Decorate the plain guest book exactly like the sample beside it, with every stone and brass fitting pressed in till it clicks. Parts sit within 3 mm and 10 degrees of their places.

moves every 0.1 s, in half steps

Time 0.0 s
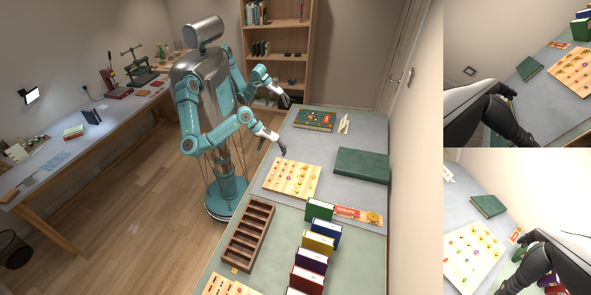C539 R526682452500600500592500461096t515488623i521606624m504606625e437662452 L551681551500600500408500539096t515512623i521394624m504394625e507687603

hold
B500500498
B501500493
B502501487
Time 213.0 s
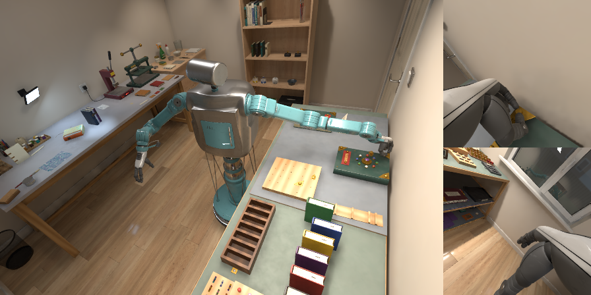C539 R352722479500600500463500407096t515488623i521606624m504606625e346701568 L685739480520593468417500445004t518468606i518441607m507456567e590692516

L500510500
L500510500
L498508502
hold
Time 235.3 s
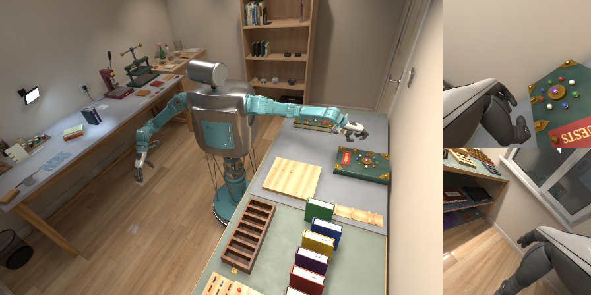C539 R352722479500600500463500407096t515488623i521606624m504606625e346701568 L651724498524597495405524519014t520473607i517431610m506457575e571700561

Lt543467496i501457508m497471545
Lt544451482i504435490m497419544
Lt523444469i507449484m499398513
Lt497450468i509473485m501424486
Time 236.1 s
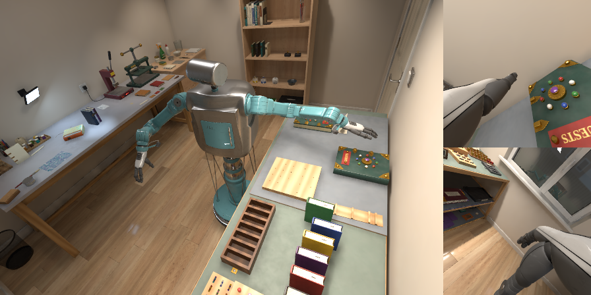C539 R352722479500600500463500407096t515488623i521606624m504606625e346701568 L651724498524597495405524519017t558401579i522373612m504367617e571700560

Lt485535513i493581520m501595481
Lt472543503i498570505m503575454
Lt470539495i501539497m502534455
Lt480523494i501514497
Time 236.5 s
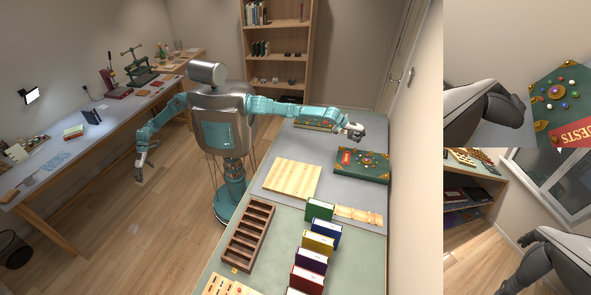C539 R352722479500600500463500407096t515488623i521606624m504606625e346701568 L651724498524597495405524519000t529448585i517449625m506456578e571700560

Lt490511496m500501493
Lt497503497i500502499
L500508500500502500500t498502499i500503499m500500499
L500522500500504500500t499501499
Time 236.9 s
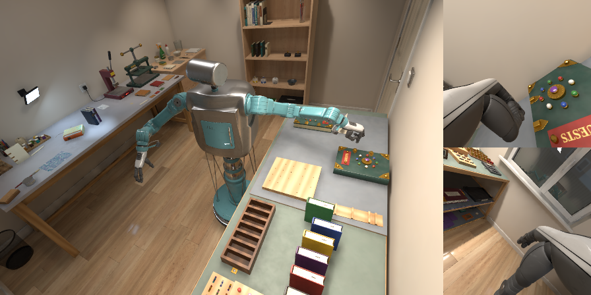C539 R352722479500600500463500407096t515488623i521606624m504606625e346701568 L651725498523597495405524520000t523456582i517452624m506457575e571700561

L500538500500506500500t499500498
L500550500500508500500t499500498
L500548500500506500500
L500538500t499500499
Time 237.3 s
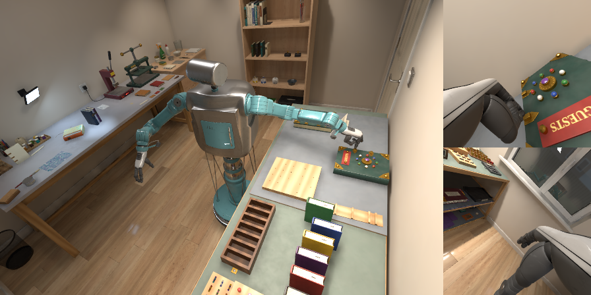C539 R352722479500600500463500407096t515488623i521606624m504606625e346701568 L651734498523597494406524524000t522456581i517453624m506457575e568703561

L498530500
L496532501
L494544501
L494556501i500499500
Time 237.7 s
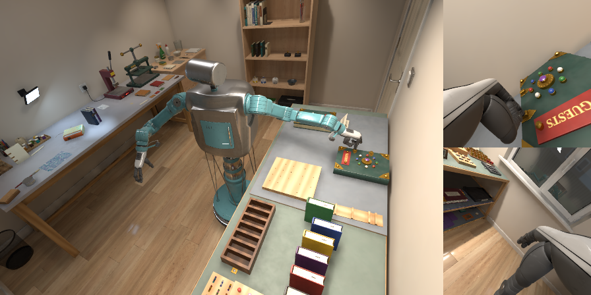C539 R351722479500600500463500407096t515488623i521606624m504606625e346701568 L650736498526596493407527524000t521456580i517452625m506457575e566706560

L496548501
L502524500i500498501
L506502499
L506486499i500499500
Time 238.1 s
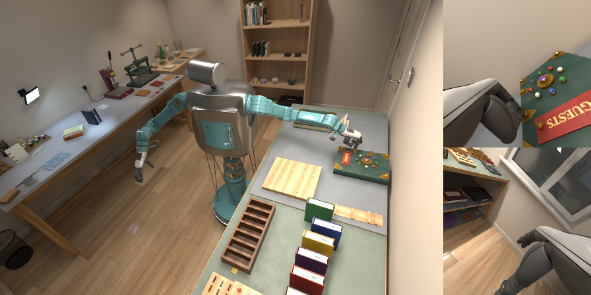C539 R352722479500600500463500407096t515488623i521606624m504606625e346702568 L651736498524597494406524524000t521456580i517451625m506457575e566705560

L487478507i499500500
L456478522500498500500i500501500e473492535
L432490536
L427502539500498500500
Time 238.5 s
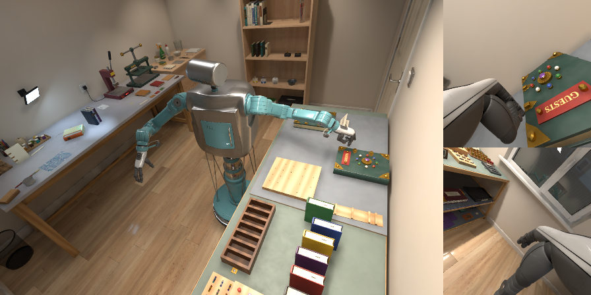C539 R352722479500600500463500407096t515488623i521606624m504606625e346702568 L641732504524597494406525523000t521456580i517452624m506457575e562704566

L443514529
L470520513
L490526502
L498534500
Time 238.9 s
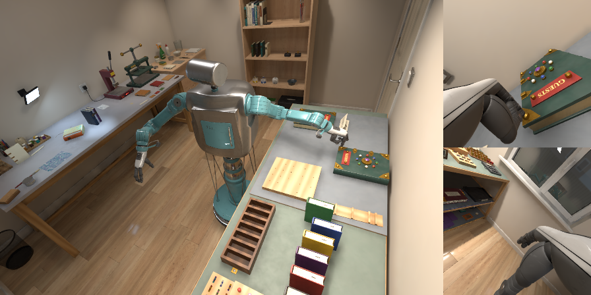C539 R352722479500600500463500407096t515488623i521606624m504606625e346701568 L635735506525597494406526523000t521456580i517452624m506457575e554706570

L496544501
L494558501
L498550500
L502526502
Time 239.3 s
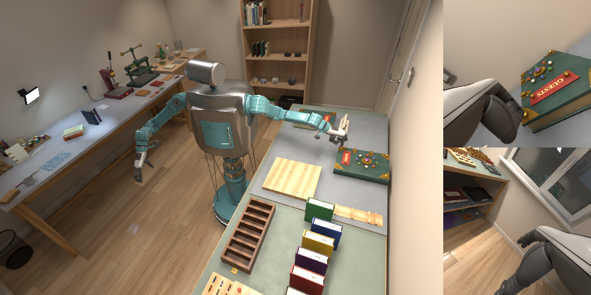C539 R351723479500600500463500407096t515488623i521606624m504606625e346701568 L634736507527596493407528523000t521456580i517450625m506457575e552708570

L508504500
L508488500i501503499
L514482478i500502499
L527484440500504500500
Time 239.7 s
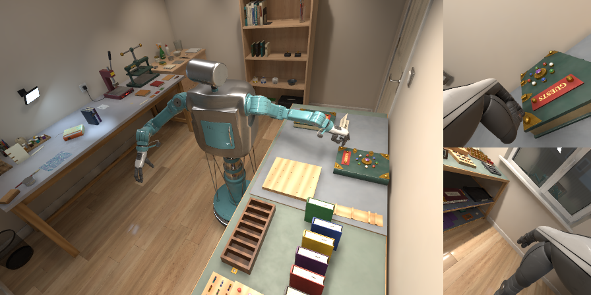C539 R352722479500600500463500407096t515488623i521606624m504606625e346702568 L637733503524597494406524523000t521456580i517453624m506457575e556706569

L529500430500506500500i500499500
L515514460i500500501
L502524491i500501500
L495532503i500501500
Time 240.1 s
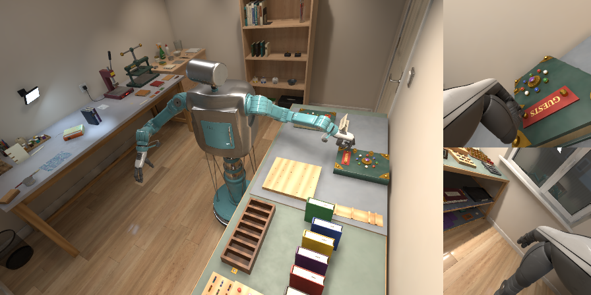C539 R352722479500600500463500407096t515488623i521606624m504606625e346701568 L640735496524597493407525525000t521456580i517452625m506457575e561708563

L493542504i500501500
L493554504i500501500
L495544503
L500520502e507492503
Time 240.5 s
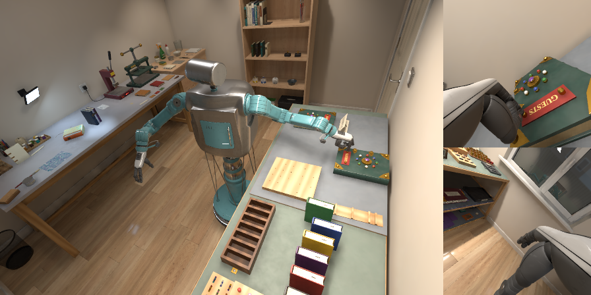C539 R351723479500600500463500407096t515488623i521606624m504606625e346701568 L639736496526596492407528525000t521456580i517448626m506457575e559709563

L506500501i501505499
L506484501
L516476490i501503499
L539478473500502500500
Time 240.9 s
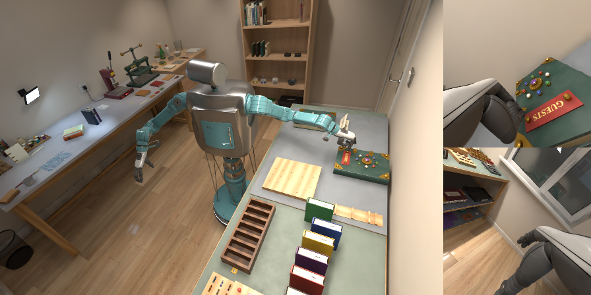C539 R352722479500600500463500407096t515488623i521606624m504606625e346701568 L642732494524597493406525525000t521456580i518455624m506457575e563706562

L556492456500504500500i500499500
L563506451500504500500
L548516460
L522520481500502500500
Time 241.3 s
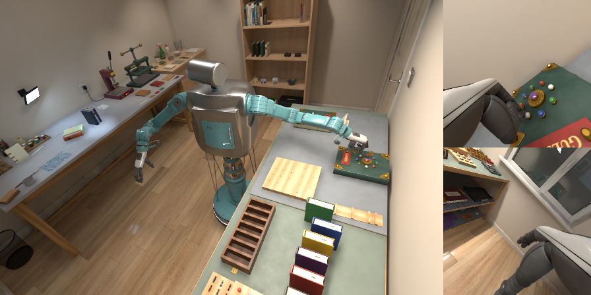C539 R352722479500600500463500407096t515488623i521606624m504606625e346701568 L652734485523597493407524527000t521456580i518455623m506457575e573705553

L503526497
L497532503
L493542504i499499500
L491554504
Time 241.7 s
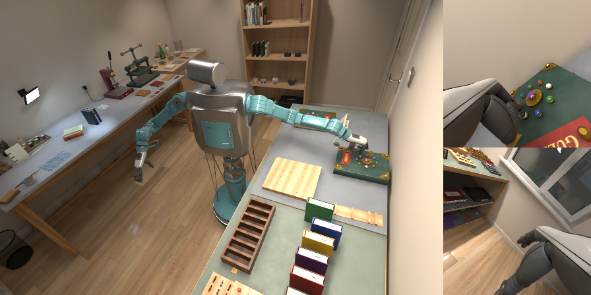C539 R351722479500600500463500407096t515488623i521606624m504606625e346701568 L652736485526596491408527528000t521456580i517453624m506457575e572706552

L495546503i500499500
L501522504i500499500
L505500503i500499500e512484506
L505484503
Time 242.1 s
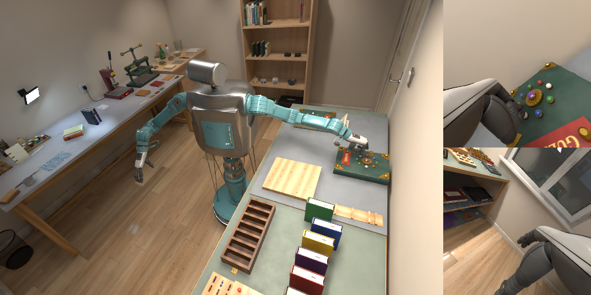C539 R352722479500600500463500407096t515488623i521606624m504606625e346702568 L652736485523597493407524528000t521456580i518454624m506457575e572705552

L518480500i499499501
L551486497i500499500
L556504495500498500500i500498501
L532516497
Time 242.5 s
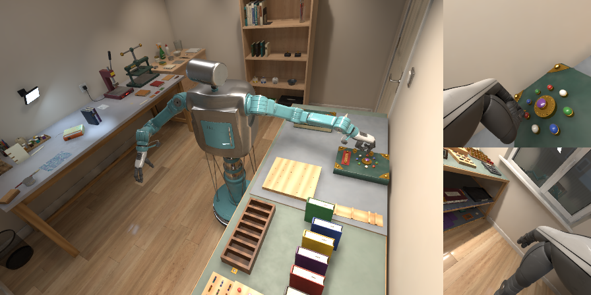C539 R352722479500600500463500407096t515488623i521606624m504606625e346701568 L661734484523597493407524527000t521456580i517452624m506457575e577702548

L506526501i500500501
L494530501
L493540504
L493554504
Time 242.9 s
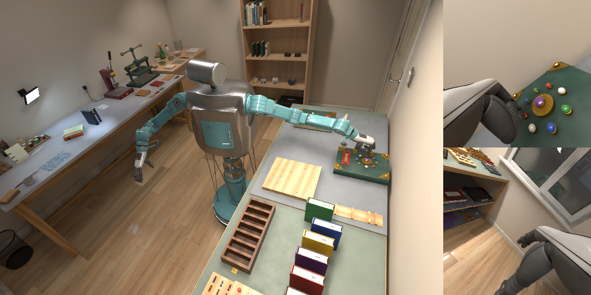C539 R351722479500600500463500407096t515488623i521606624m504606625e346701568 L661736484526596492408527527000t521456580i517451625m506457575e576704547

L495544503
L501520504
L505500503i500503499
L504484501i500503499
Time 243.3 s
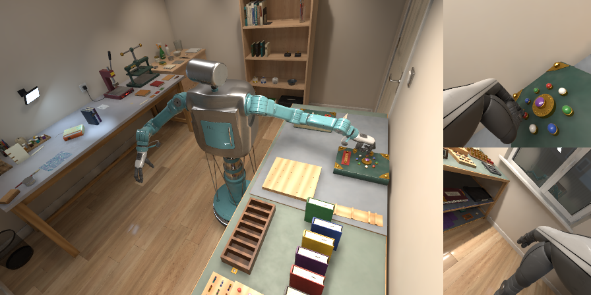C539 R352722479500600500463500407096t515488623i521606624m504606625e346702568 L661736484523597493407525527000t521456580i517452624m506457575e577703547

L500478502i500502499
L500482500
Li500499500
hold
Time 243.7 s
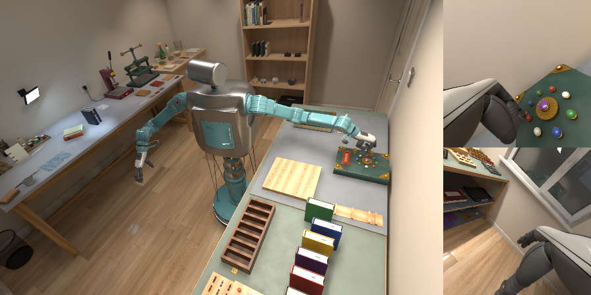C539 R352722479500600500463500407096t515488623i521606624m504606625e346701568 L661733484523597493407524527000t521456580i518455623m506457575e578702548

Li499496501
hold
Li500498501
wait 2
L527504518i499498501
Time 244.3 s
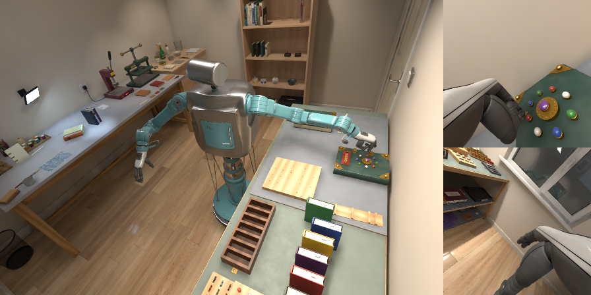C539 R352722479500600500463500407096t515488623i521606624m504606625e346701568 L661733485523597493407524527000t521456580i518453624m506457575e578702548

L551508534500498500500
L541514526
L514522509
L498530500
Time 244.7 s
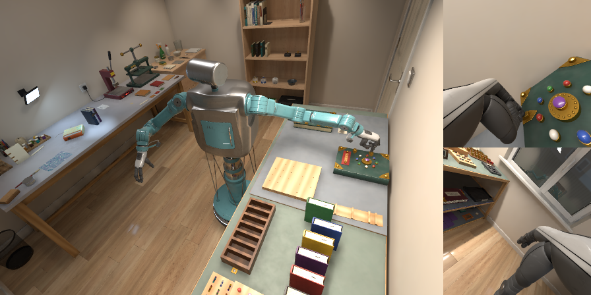C539 R352722479500600500463500407096t515488623i521606624m504606625e346701568 L669736489523597493407524526000t521456580i517453624m506457575e580700546

L494536501
L492552502e491514498
L495558503i500499500
L498538502i500501500
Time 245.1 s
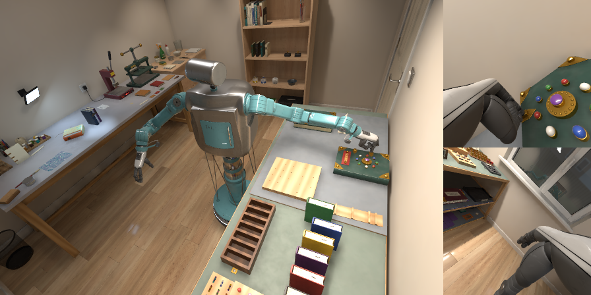C539 R351722480500600500463500407096t515488623i521606624m504606625e346701568 L668736489527596491408528526000t521456580i517451625m506457575e578701547

L504512501i500501500
L506494501
L510482498i500501500
L531476485i500501500
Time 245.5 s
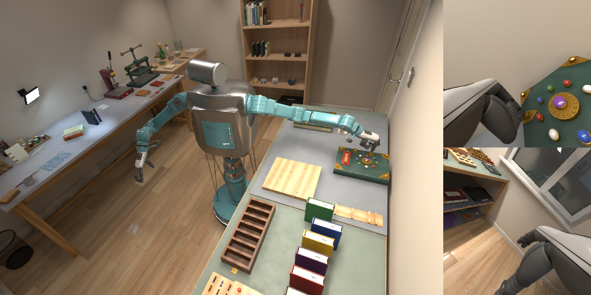C539 R352722479500600500463500407096t515488623i521606624m504606625e346701568 L669735489523597493407524526000t521456580i517452625m506457575e580699547

L557482471
L574498463
L572510465502502500500i500499500
L542516478
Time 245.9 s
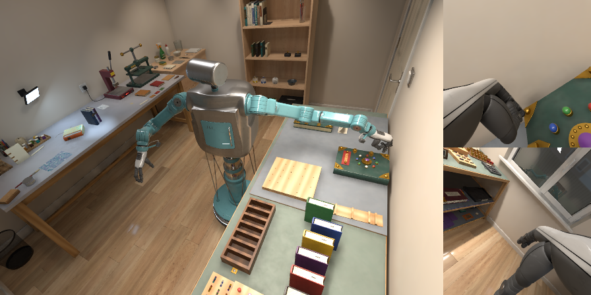C539 R352722479500600500463500407096t515488623i521606624m504606625e346701568 L682734482523597493407524527000t521456580i517454624m506457575e588692532

L513520493
L498528502i500498501
L497536503i500498501
L495550503
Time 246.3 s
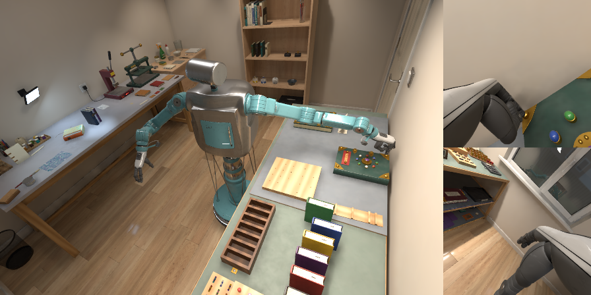C539 R351722479500600500463500407096t515488623i521606624m504606625e346701568 L684736481525597493407526527000t521456580i518454624m506457575e589693530

L497558503501498504500i499498501
L501538504
L507514503i500498501
L509496502i500498501
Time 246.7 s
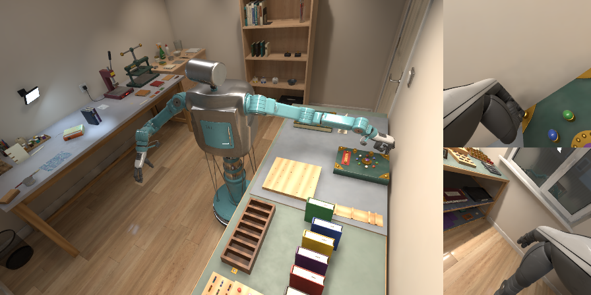C539 R351723479500600500463500407096t515488623i521606624m504606625e346701568 L683736481525596492407526527000t521456580i517453624m506457575e588693530

L498482500
L468478493i499497501
L436484488500502500500i500501500
L421498485e471530552
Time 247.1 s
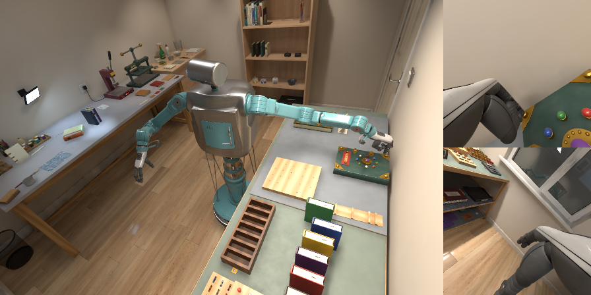C539 R352722479500600500462500407096t515488623i521606624m504606625e346701568 L680733480523597493407524527000t521456580i517451625m506457575e586695535

L423510485500504500500e471528544
L451518491
L481524496
L494530499
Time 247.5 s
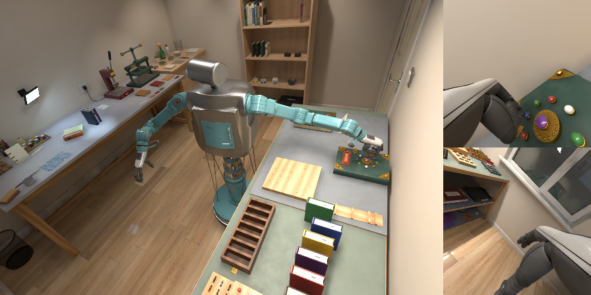C539 R352722479500600500463500407096t515488623i521606624m504606625e346701568 L667735478524597493407525529000t521456580i517452624m506457575e582700541

L494536501
L493548504
L495552505
L501532504
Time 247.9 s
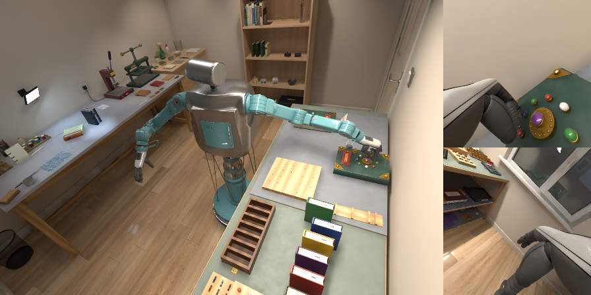C539 R351722480500600500463500407096t515488623i521606624m504606625e346701568 L666736478526596491408528529000t521456580i517448626m506457575e581701541

L505508503
L507492503
L505480495i501504499
L501480467500502502500i500504499
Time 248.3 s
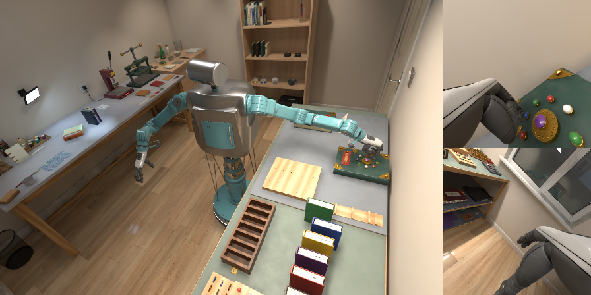C539 R352722479500600500463500407096t515488623i521606624m504606625e346701568 L667735478523597493407524529000t521456580i517451625m506457575e582700540

L497494441500504500500i500501500
L497512451
L497520480
L496528501i500499500
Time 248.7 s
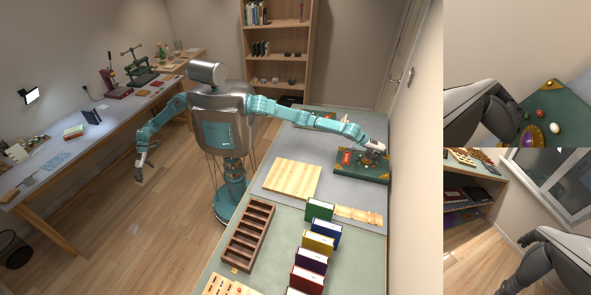C539 R352722479500600500463500407096t515488623i521606624m504606625e346701568 L666736469523597492408524530000t521456580i517454624m506457575e584700535

L495536503
L493548506i500498501e493510504
L495554505i500498501e493510504
L499534506
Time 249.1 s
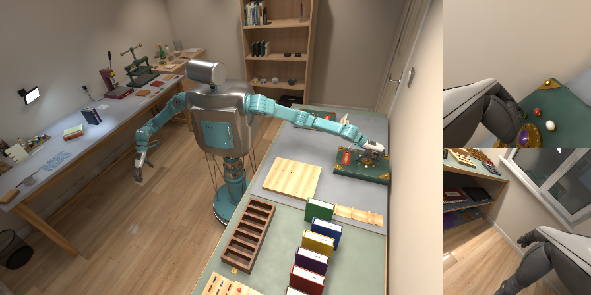C539 R351722480500600500463500407096t515488623i521606624m504606625e346701568 L665736469526596490409528530000t521456580i517449625m506457575e583701535

L505508505i500502499
L509492504i500504499
L505480503
L500478502
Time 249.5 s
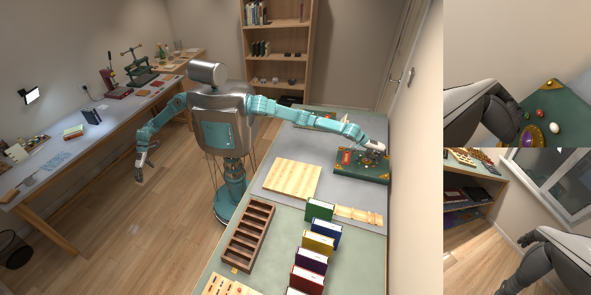C539 R352722479500600500463500407096t515488623i521606624m504606625e346701568 L666735469523597492408524530000t521456580i517451625m506457575e584699535

L500488500i500501500
hold
hold
hold
hold
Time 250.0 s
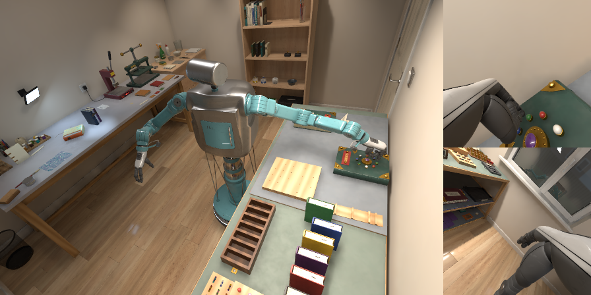C539 R352722479500600500463500407096t515488623i521606624m504606625e346701568 L666733469523597492408524530000t521456580i517453624m506457575e584698535

hold
L501496469500502500500
L500492438500504500500
L499494424500506500500
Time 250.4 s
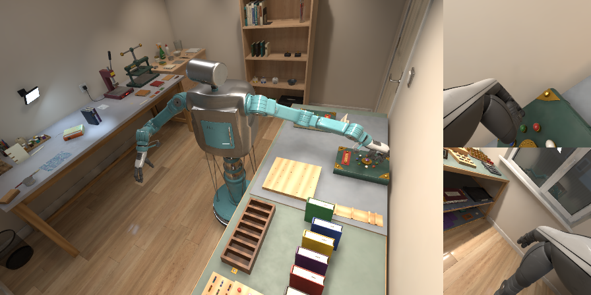C539 R352722479500600500463500407096t515488623i521606624m504606625e346701568 L666732461523597492408524532000t521456580i517453624m506457575e586698531

L500500426500506500500
L500506428
L501512432500504500500
L500518455500504500500
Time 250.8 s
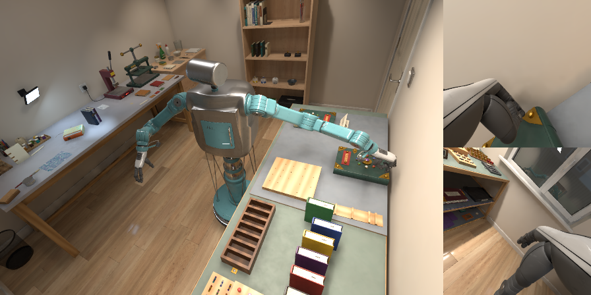C539 R352722479500600500463500407096t515488623i521606624m504606625e346701568 L666734446522597491410524535000t521456580i517453624m506457575e588695518

L498522484
L498528500
L495536505e497508503
L495550505
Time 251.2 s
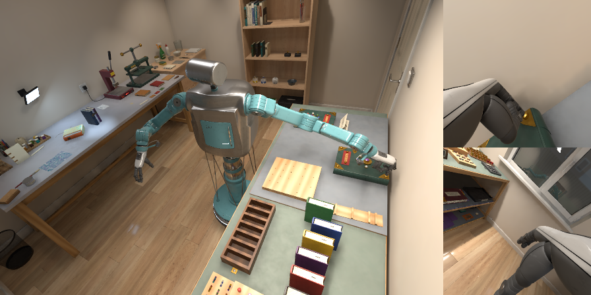C539 R351722479500600500463500407096t515488623i521606624m504606625e346701568 L665736445524596490410526536000t521456580i517452625m506457575e588696517

L497558507i500499500
L501536506
L505512505i500501500
L507494503
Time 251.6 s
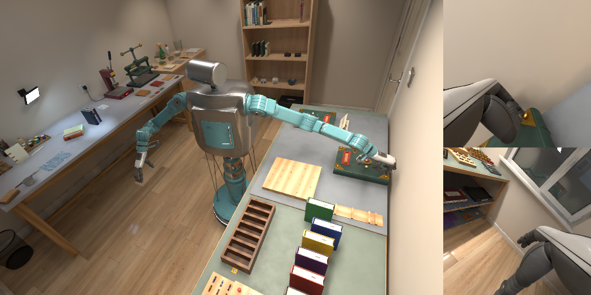C539 R352722479500600500463500407096t515488623i521606624m504606625e346701568 L665736445523597490410525536000t521456580i517452624m506457575e588696517

L502482508
L490478535500498502500
L476484565500496500500
L470498583
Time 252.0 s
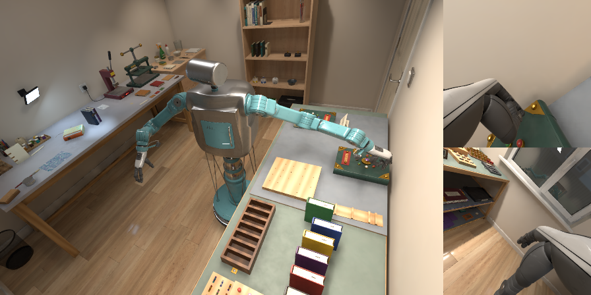C539 R352722479500600500463500407096t515488623i521606624m504606625e346701568 L662732454523597491409524534000t521456580i517452625m506457575e587697524

L471508580500496500500e475520580
L481518552
L492524518
L496530501
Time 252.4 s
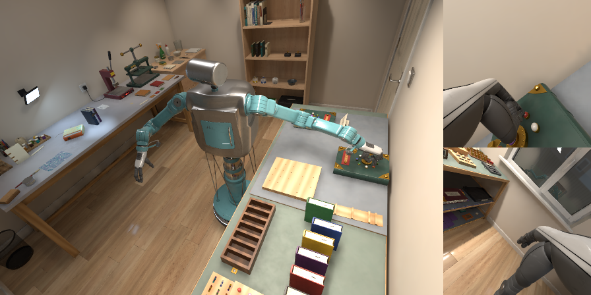C539 R352722479500600500463500407096t515488623i521606624m504606625e346701568 L659735463523597491409525533000t521456580i517452625m506457575e583701535

L496536501
L495548503
L495554505
L501534504i501503499
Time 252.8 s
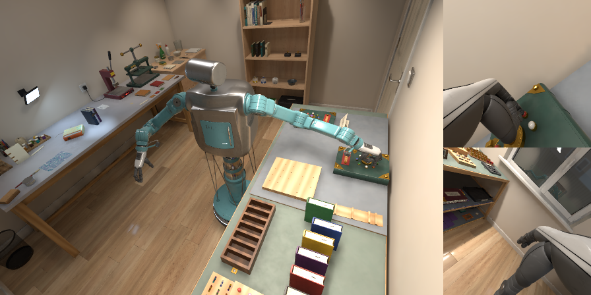C539 R351722480500600500463500407096t515488623i521606624m504606625e346701568 L658736463526596489410528533000t521456580i517448626m506457575e582702535

L505508503506498507500
L509492502i501505498
L498480500
L466482504i500504499
